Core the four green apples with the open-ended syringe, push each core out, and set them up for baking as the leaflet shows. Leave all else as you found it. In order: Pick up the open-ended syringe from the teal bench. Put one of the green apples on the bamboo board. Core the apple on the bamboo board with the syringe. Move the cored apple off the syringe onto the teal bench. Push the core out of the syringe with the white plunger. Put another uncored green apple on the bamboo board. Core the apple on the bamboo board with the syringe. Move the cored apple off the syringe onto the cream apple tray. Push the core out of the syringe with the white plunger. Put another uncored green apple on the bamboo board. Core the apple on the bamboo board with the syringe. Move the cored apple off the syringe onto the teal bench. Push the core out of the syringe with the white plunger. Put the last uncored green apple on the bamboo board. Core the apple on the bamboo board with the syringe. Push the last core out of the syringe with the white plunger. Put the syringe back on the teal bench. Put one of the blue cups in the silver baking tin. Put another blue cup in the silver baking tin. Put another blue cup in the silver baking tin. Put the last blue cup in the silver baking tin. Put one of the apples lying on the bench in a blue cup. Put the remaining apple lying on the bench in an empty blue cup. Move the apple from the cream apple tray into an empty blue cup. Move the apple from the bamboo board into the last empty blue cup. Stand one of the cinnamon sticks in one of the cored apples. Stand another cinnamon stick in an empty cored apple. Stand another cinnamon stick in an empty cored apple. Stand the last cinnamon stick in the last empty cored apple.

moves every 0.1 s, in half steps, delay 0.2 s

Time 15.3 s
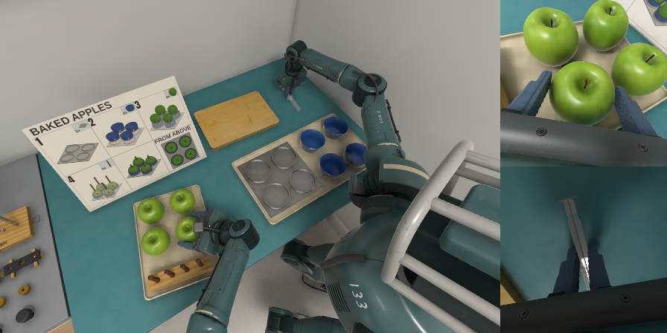C560 R548695451500600500591499541012e597635394 L456684301422558524529500596079e481625221

hold
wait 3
R500470500 L500472500
R500440500499500503500 L500446500
R499420498 L500426500e508456486
R497416499 L500422500e510452486
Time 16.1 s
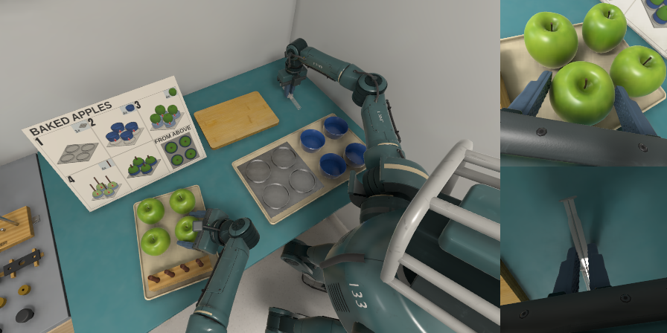C560 R547691451500600501591500542012e598635394 L456680301422558524529500596078e481624220

R490414495502496499500 L500418500e512454485
R482418485506492501500 L498420501e512458485
R458428470510482505500 L489424509500504500500
R435440455515472509500 L478434521501510502500
R416458444520464513500 L469460531501514502500
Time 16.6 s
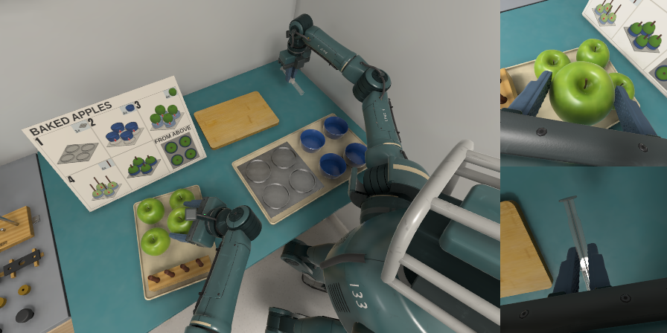C560 R545669448498600504589500545012e597630394 L456660301422558524529500596078e484613217

R405472434523458519500 L466484533501516502500
R398480429523456521500 L477496524
R396482426521456522500 L491498508500504500500
R394482424518456526500
R396482423517456527500e494488499
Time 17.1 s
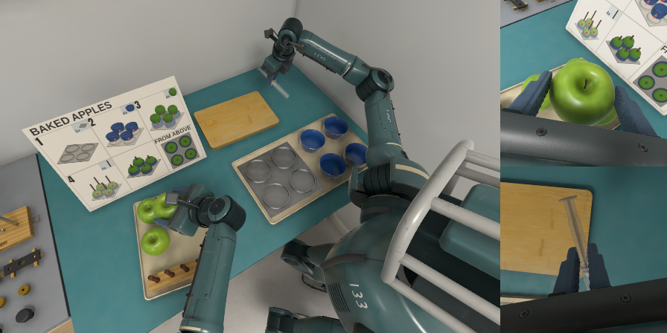C560 R521659431479596519568500574012e599630394 L449653308424557532539500592078e484611216

R395480421515454528500e486486499
R394478420513454529500
R394482420510456531500
R395480417508456532500
R396478416506454532500
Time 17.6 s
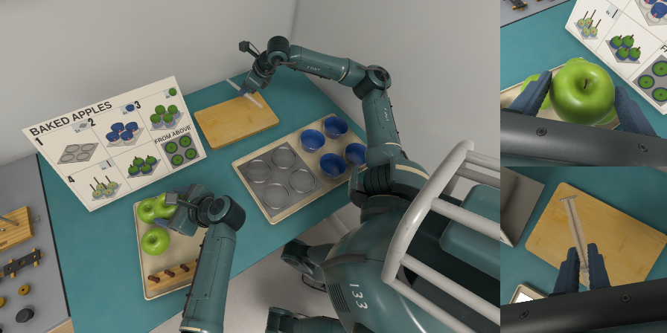C560 R494654410449584518533500595012e596628394 L449653307425558532539500592078e484611216

R396480416503454531500
R398480415501456532500e453488496
R398478415499456533500
R400478414495456534500
R401480415492456533500
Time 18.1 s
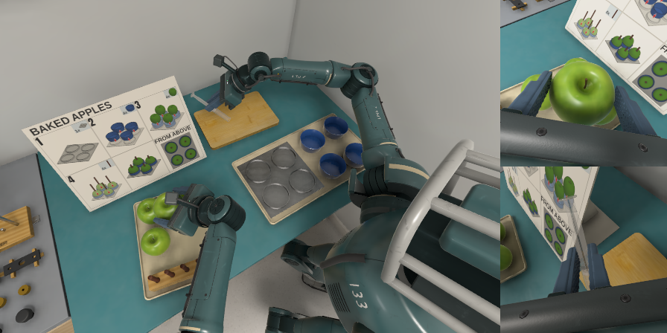C560 R468648387425565494492500600012e585625393 L449653307425557532539500592078e484611216

R404480416491458531500
R411480421489460528500
R427486435489466523500
R446490451490474518500
R472494473495488510500
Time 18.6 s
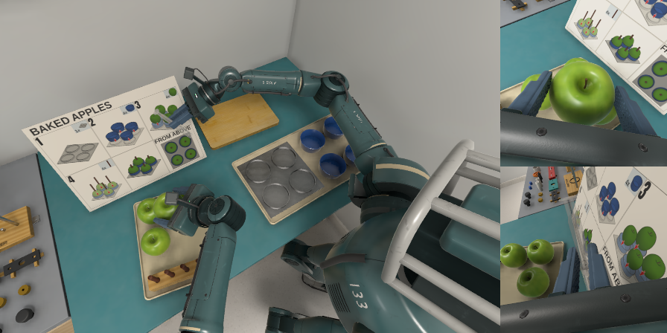C560 R443642364419542458454500589012e565629389 L449653307425558532539500592078e484611216

R489498490498496504500
hold
R501500502
hold
B500502494
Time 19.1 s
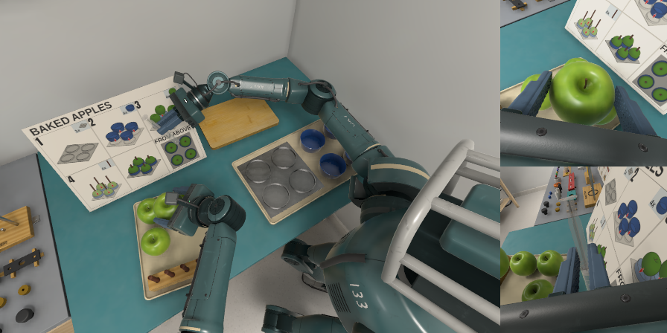C560 R438641359421535450447501585012e556634386 L449653307425558532539500592078e484611216

B500506483
B500511470
B501516458
B501520447
B501523438
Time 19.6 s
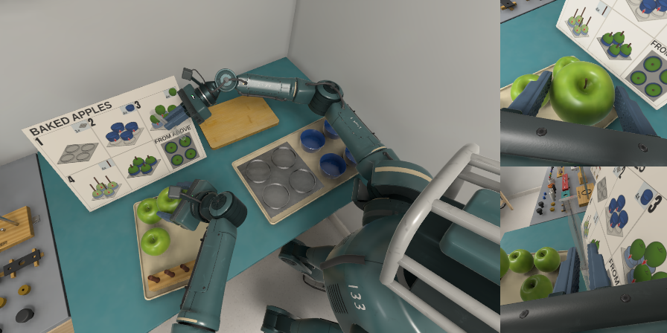C560 R444641365418536455452501588012e561634385 L451653313427558536545500590078e481611218

B501525432
B502527426
B502528423
B502528422
B502528423
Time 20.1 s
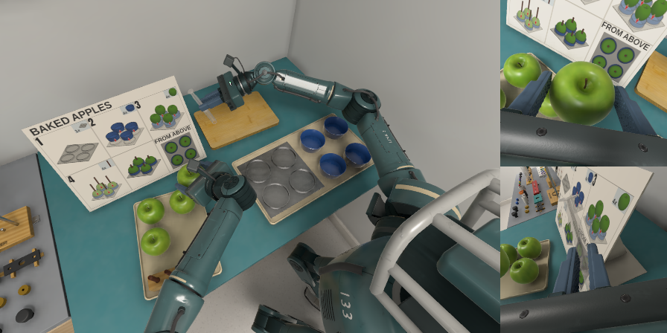C560 R472641387409536479478500597012e592634373 L465653334440558555567500574078e468611236

B502527425
B502525430
B502522438
B501519447
B501516457
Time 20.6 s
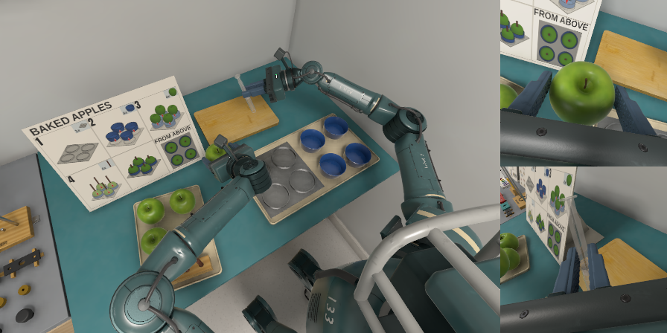C560 R504641400407536504504500600012e616634355 L483653351456558569584500554078e460611256

B500512468
B500507480
hold
hold
hold
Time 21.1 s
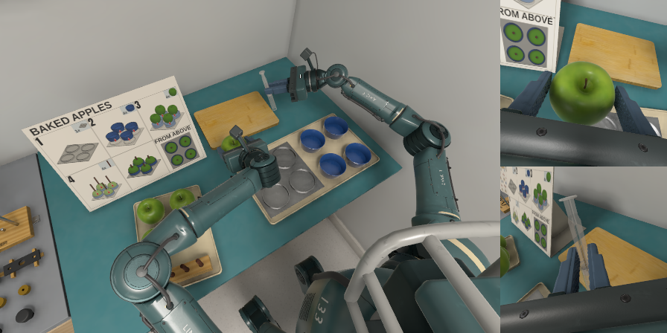C560 R517641402408536513515500599012e624634346 L491653356464557573590500544078e458611263

hold
hold
L496498528500510500500
L493498561500520500500
L488500592500528500500
L488500606500534500500
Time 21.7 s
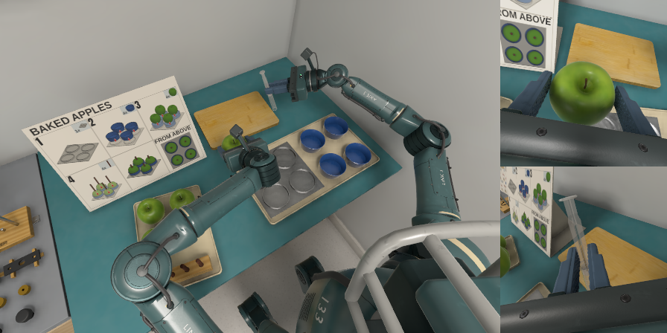C560 R517641402407536513514500599012e624634346 L491653358465558574591500542078e458612264

L487500612502538499500
R499500498501498502500 L487502612503538501500
R497498495503494512500 L488512599503532501500
R496498490503488524500 L491526581503526501500
R494498487502482534500 L493540558502520499500
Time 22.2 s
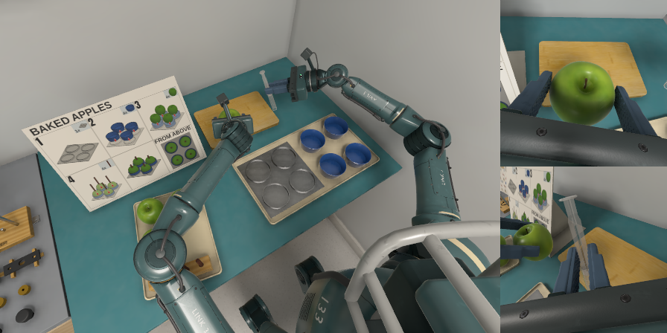C560 R516641402407535513514500599012e624634346 L487653385489558581599500513078e463621272

R493496485504480540500 L497548537502512499500
R494496487501482537500 L498554520503506501500
R493498488501486528500 L499558510
R470504493501492516500 L499562503500502500500
R441510496 L500560500
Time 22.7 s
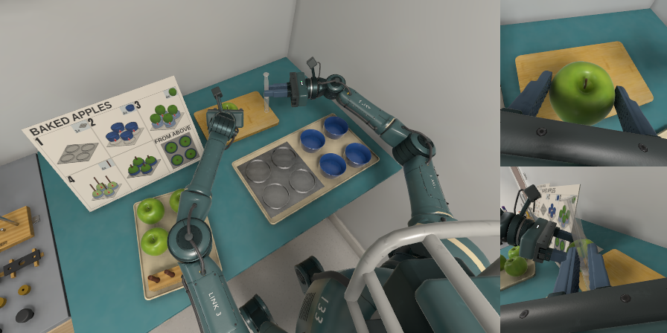C560 R515640399400507499499500600012e622649346 L485664399502557582600500498078e472633280

R423512498 L500556500
R418514497 L500548500
R418516497 L502530499
R418516497
R425512497
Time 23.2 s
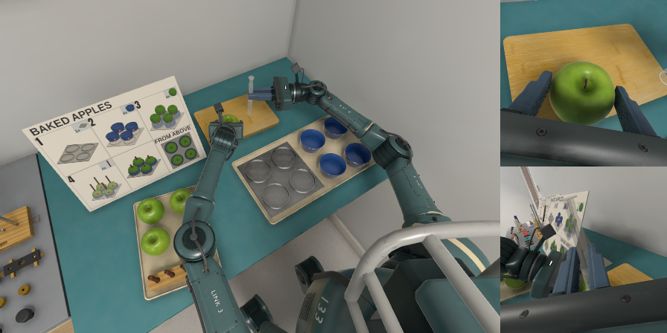C560 R500642397400500495495500600012e608653347 L485680399502557582600500497078e473642280

R440510497
R466506498
R488502500
hold
hold
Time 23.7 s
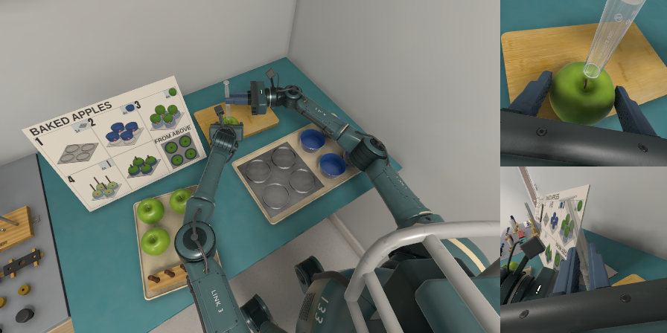C560 R483645396400500495495499600012e591653346 L485681399502557582600500497078e473642280

R503514493497500499500
R504530488 L500500500
R504536491 L500502500
R501532497
R500530500 L500504500
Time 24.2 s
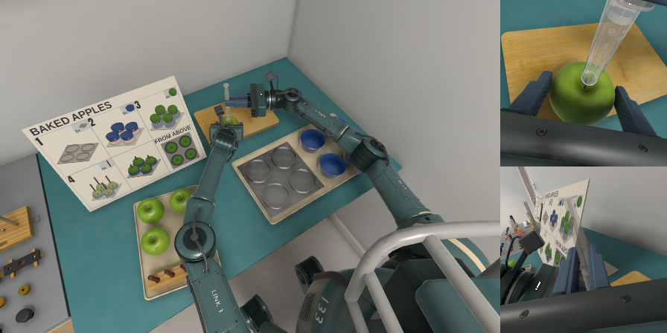C560 R483648395400500496496501600012e593655346 L485681399502557582600500497078e473642280

R499532498499500498510
R499540498499500498503
R499552498
R500566500
R501576502
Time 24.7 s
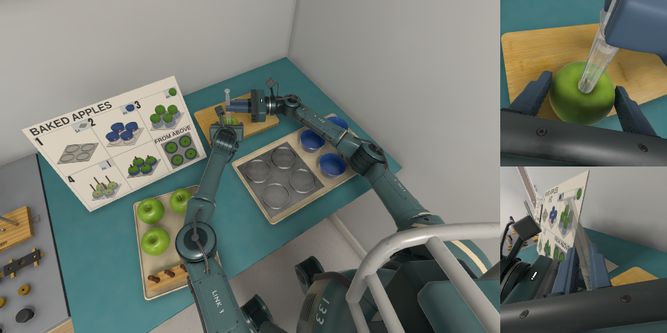C560 R483652395400497496496500600017e593658345 L485681399502557582600501497078e473643280

R501582502498500489500
R498588501
R500592500
R500596500
R501598502
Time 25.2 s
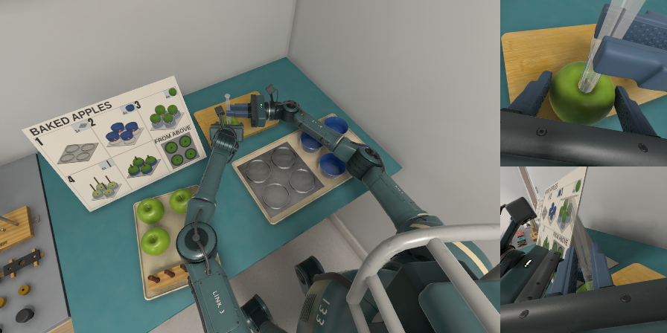C560 R483658395400495496496499600017e591663343 L485681399502557582600501497078e474643281

R501600502
R500602500
R502600499
R502592499
hold
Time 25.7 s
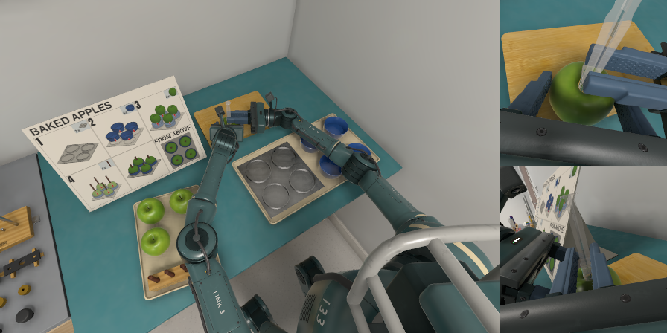C560 R483665395400493496496499600017e588666342 L485681399502557582600501497079e474643281

hold
R500554500
R500526500499500487505
R497490502e519476512
R494454501 L498502501
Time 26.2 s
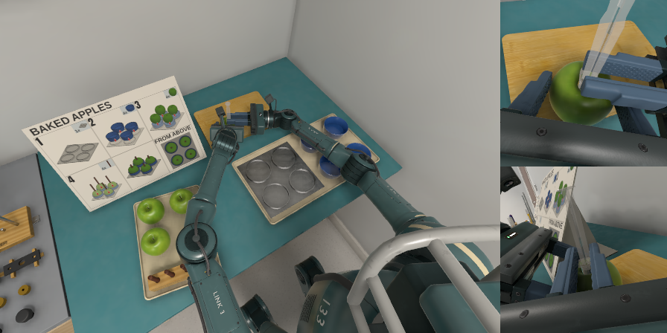C560 R483667395400495496496500600016e588666342 L485682399501556583600502497078e474643280

R491432501
R494442501
R496472500
hold
R500500500
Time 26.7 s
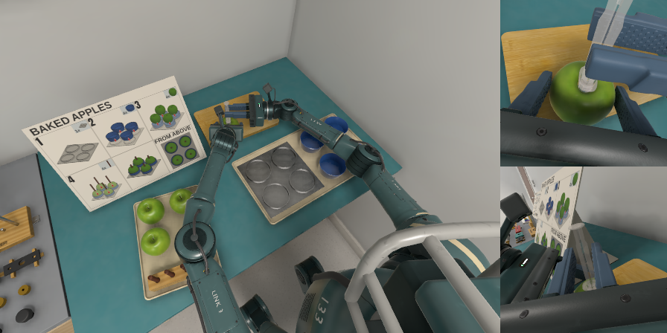C560 R482657395400500496496500600021e591659345 L485681399502557582600500497078e473643280

R500500500500500500479
hold
hold
hold
R500498500 L500504500
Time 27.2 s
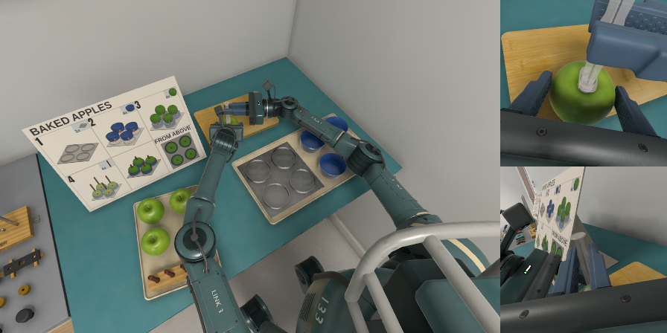C560 R482655395400500496496500600013e591658345 L485681399502557582600500497078e473642280

R500482500 L500512500500500496500
R500462500 L501520502500500493500
R500442500 L500524500
R499424498
R499414498
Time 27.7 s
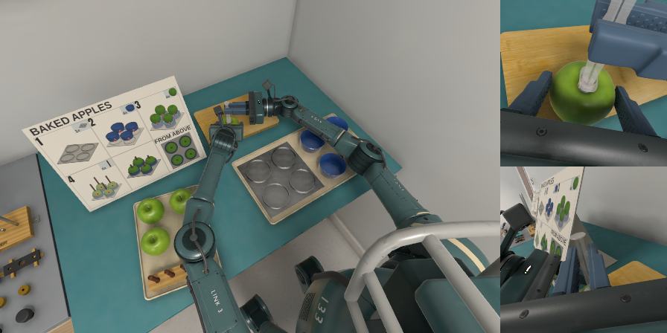C560 R482655395400503496496500600012e592657345 L486681400504556583600498497078e473643280

R497410499
R499416498
R499418498 L499534494
R499422498 L499532494
R499428498 L499526494
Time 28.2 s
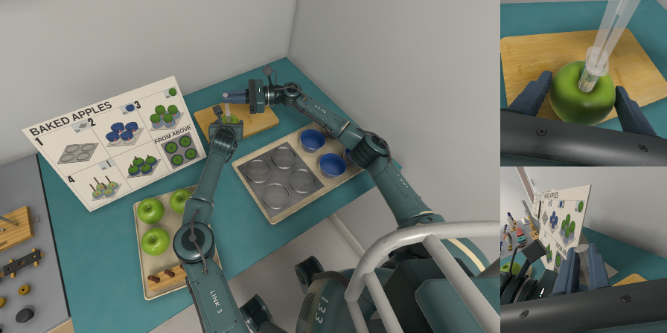C560 R482640395400504496496500600012e592648347 L485680400504554584600497497078e472643280

R499450498 L500524493
R501496502498500501500
hold
hold
hold
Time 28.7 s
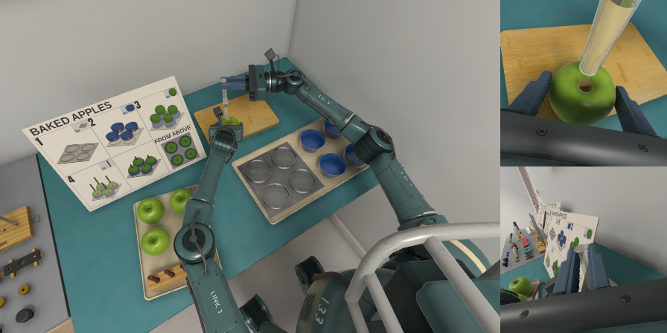C560 R482628394400500496496501600012e591644347 L485682399504556583600498497079e473643280

R520494502
R542480503
R560466505
R564464505 L500504500
R559466504 L501488490498502501500e486480492
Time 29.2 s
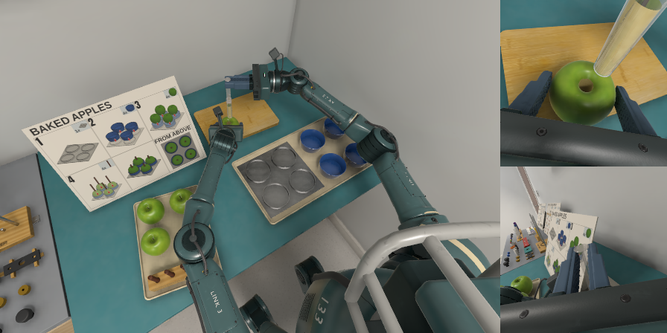C560 R488626395400500496496501600012e599642348 L485682399504556583600498497079e473643280

R543476502 L499472472498504504500
R523486500 L497470441500510504500
R508494498 L497488408499516503500
L497498389500520500500
R500500500 L500498382499522498500
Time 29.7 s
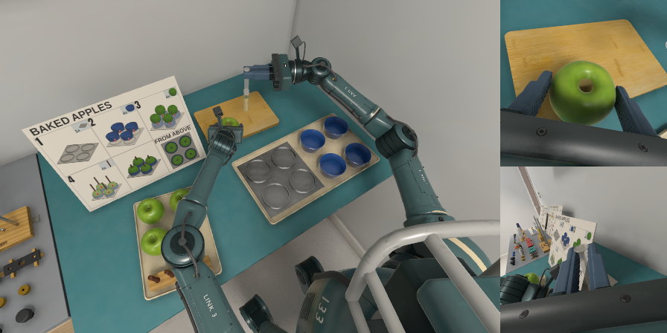C560 R499620396400500496496501600012e607640349 L485678393505557582600500494079e465638276

L500498382499522498500
L499498381500522500500e432486405
Re502502499 L499498381500522500500
L500500382498520501500
L501500396498518501500
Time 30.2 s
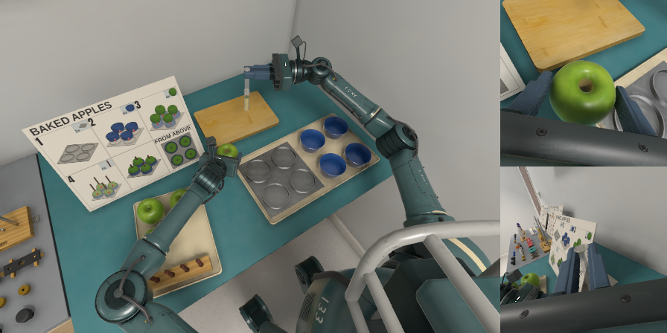C560 R499620396400500496496501600012e607640349 L485678362520558579597500475079e442635252

L502506412500516500500
L501516441500512500500
L501528467500508500500
L499536487
L500536496
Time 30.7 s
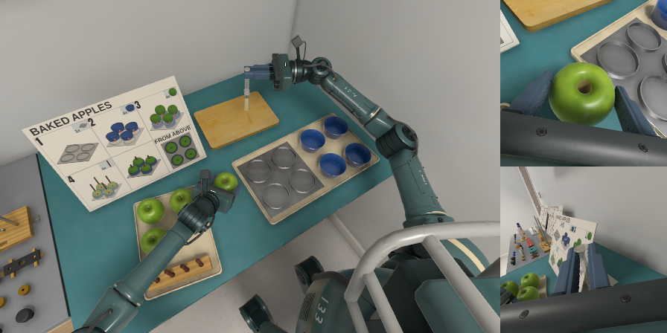C560 R499620396400500496496501600012e607640349 L485680337531558575592500462078e433634231

L500522500
R500500500501500502500
hold
hold
L500500500500500500500
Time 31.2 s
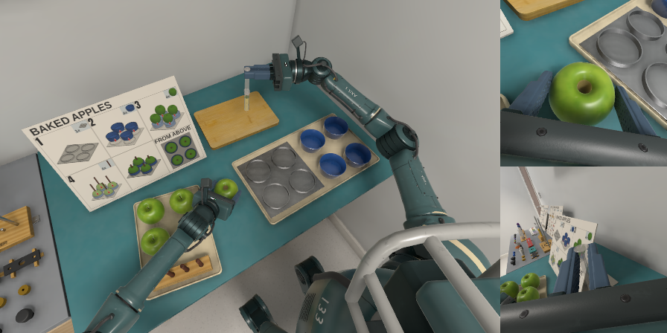C560 R499620396400500496496501600012e607641349 L485685336533557575592501460078e433638230

hold
hold
hold
hold
hold
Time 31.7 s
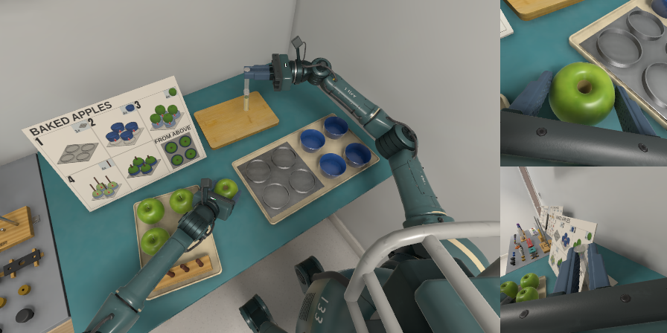C560 R499620396400500496496501600012e607641349 L486685336533557575592501460078e432638230

hold
hold
hold
L500500500500500500514
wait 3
L500488500497500499500
L500468500496500498500
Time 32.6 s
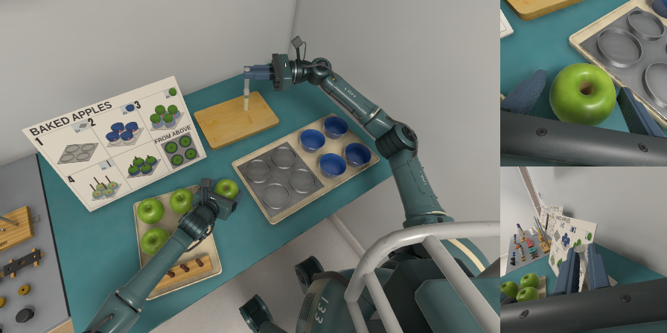C560 R499620396400500496496501600012e607641349 L486685336533557575592501460092e432638230

L497456507496496498500
L492458521499490498500
R489502490 L489462532500488500460
R466508472502500499500 L489464535500486500460
R443512450 L486468539500484500461
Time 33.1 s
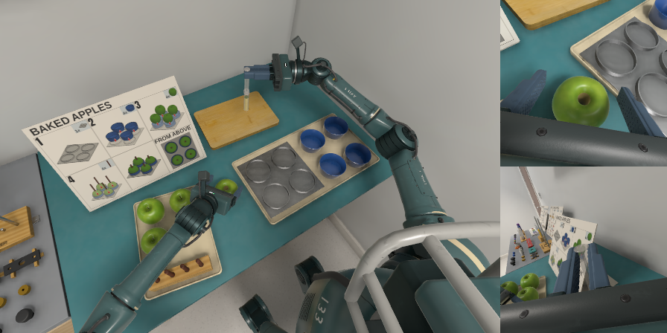C560 R499620396400500496496501600012e607641349 L485677337531558575593498463092e433634231

R427524435500498500500 L483478545500480500500e514482534
R418528428500498500500 L482484551500480500500e517484539
R417524427 L481486554500478500500e518492541
R429524434 L482488551500480500500
R449536452 L486490546501482502500
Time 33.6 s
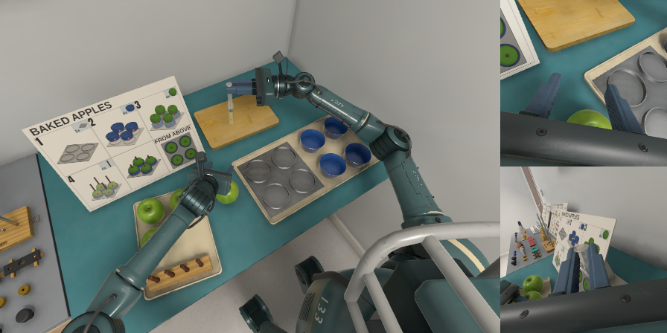C560 R484624382400500495495500600012e603643348 L481670349519558579597498478053e436630239

R472548473500498500500 L487492543501484502500
R488552488 L489494542500486500500
R496542498 L489496547500488500486
R500520500 L493500554500490500500
R500504500 L496504554500494500500
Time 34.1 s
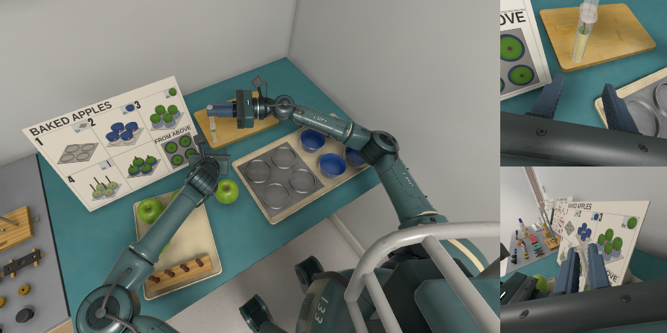C560 R472635371400500494494500600012e597648348 L477668361506559581600499494050e441630250

L499508552
L501506539
L500504519
hold
hold
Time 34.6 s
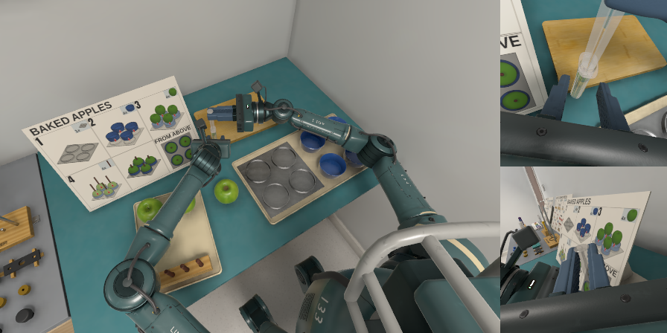C560 R472637371400500494494500600012e597650347 L476669375502559581600499498036e448632260

L500500500500498500464
hold
hold
L502498499
hold
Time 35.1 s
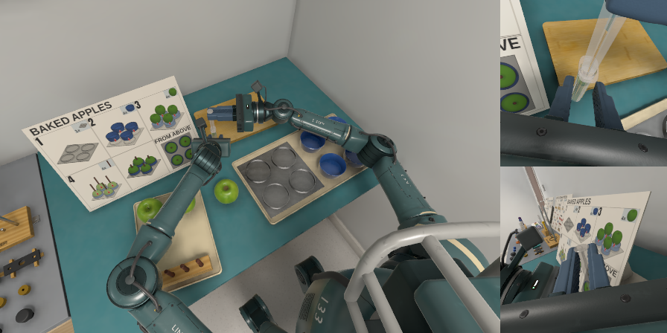C560 R472637371400501494494500600012e597649348 L475669375501559581600499499017e449632260

hold
R500500500501500502515
hold
hold
hold
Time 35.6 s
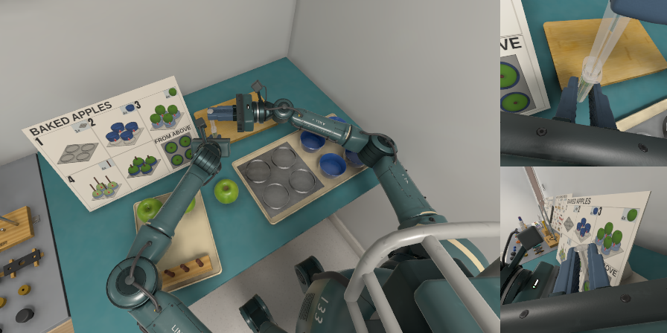C560 R473637371400501494494500600014e597649348 L475669375501559581600498499015e449632260

R500492500
R500480500
R500476500500500500473 L500500500
hold
hold
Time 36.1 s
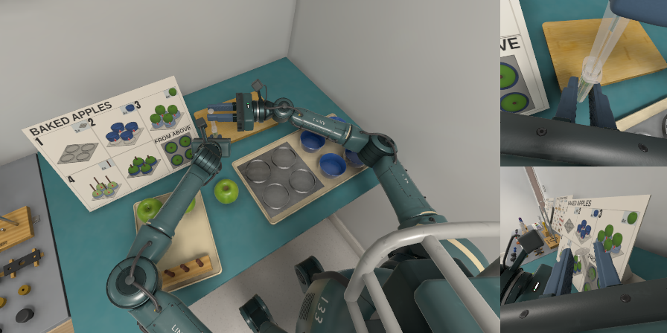C560 R472635371400500494494500600027e597649348 L476669375502559581600499499015e449632260

hold
hold
hold
R500514500
R500538500
R500562500
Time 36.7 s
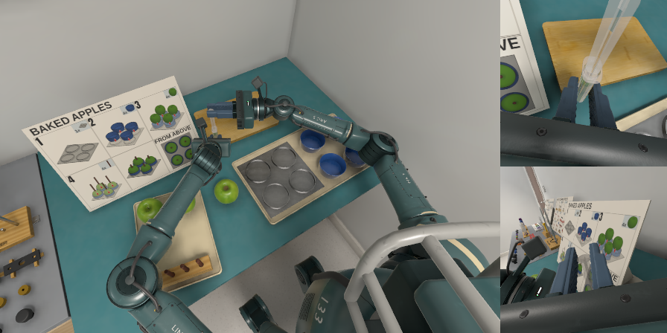C560 R472634371400500494494500600016e597648348 L476669375502559581600499499015e449632261

R499576498
R499576498 L500488500
R499574498 L500484500503500501500
R499560498500502496500 L501484502
R499536498
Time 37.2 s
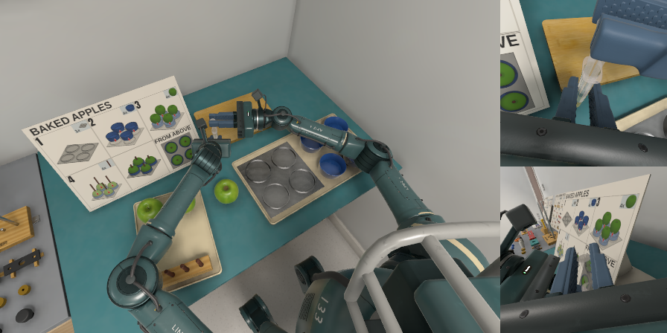C560 R472647371400498494494499600016e597660346 L475670375502560580600498499015e449632261

R499500498
R498468497 L500496500
R498442497499498498500 L500502500
R498428497e497446511
R497446499
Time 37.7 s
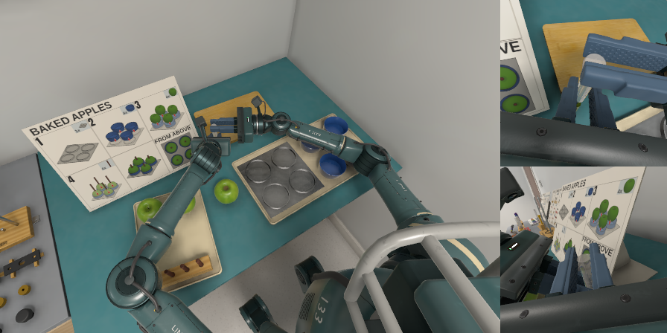C560 R473649371400500495495499600017e597658346 L475667375502558581600498499015e449631260

R500472500
R500494500498500501510
hold
hold
hold
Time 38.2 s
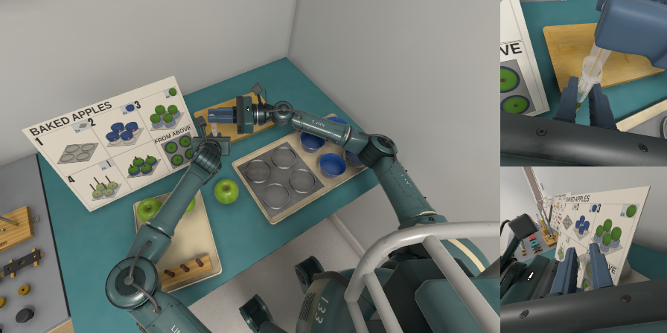C560 R472639371400501495495500600019e597650347 L475667375501558582600499499015e449631260

R500516500
R503542501
R503560501
R503562501
R502546499
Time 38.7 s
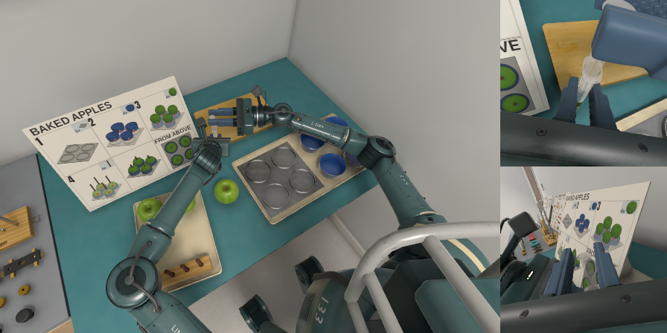C560 R473642371400500495495500600026e597653347 L475668375502558581600499499015e449631260

hold
R500504500
hold
R500500500502500499473
hold
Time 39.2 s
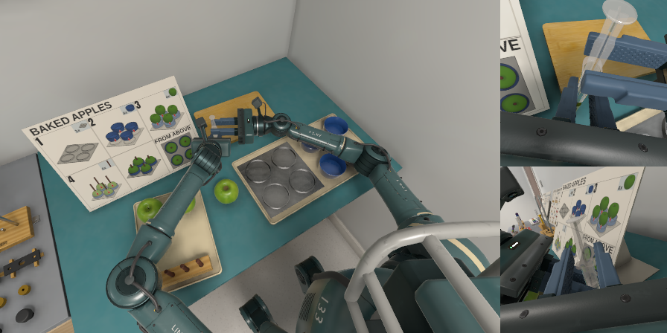C560 R473652371400500495495500600026e597660345 L475669375501559581600499499015e449631260

hold
hold
hold
hold
L500500500500500500517
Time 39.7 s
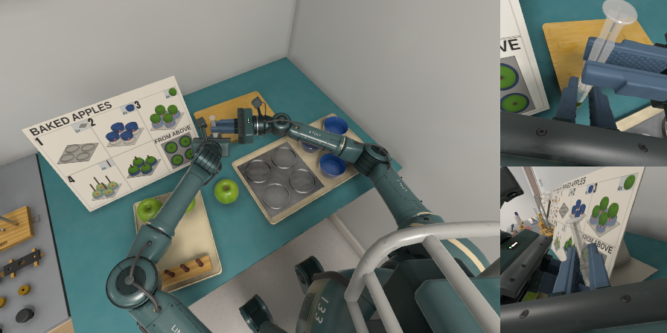C560 R473652371400500495495500600012e598660346 L475669375502559581600499499015e449631260

hold
hold
hold
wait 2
R500488500
R500468500
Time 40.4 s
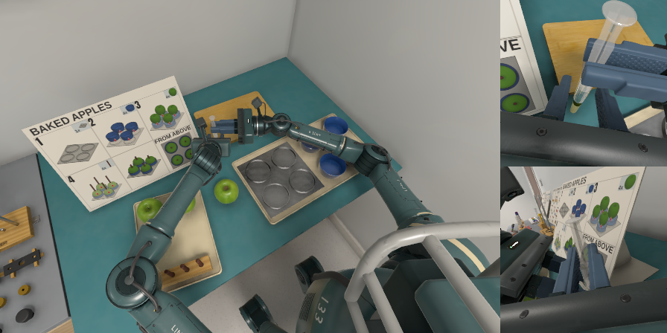C560 R473652371400500494494500600012e597660346 L475669375502559581600499499032e449631260

R500464500
R500478500
hold
hold
L499496468
